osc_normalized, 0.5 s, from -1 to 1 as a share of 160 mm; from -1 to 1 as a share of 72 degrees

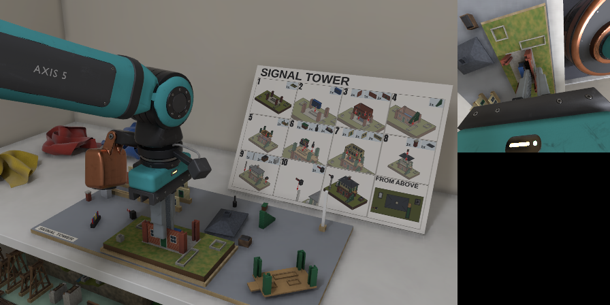R 524 -190 63, 0 0 -100, -99 16 0, 12. Camera -62 -475 450, 89 27 -36, 29 -96 2

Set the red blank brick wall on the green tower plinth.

[0.000, 0.002, 0.298, 0.000, 0.000, 0.000, 0.79]
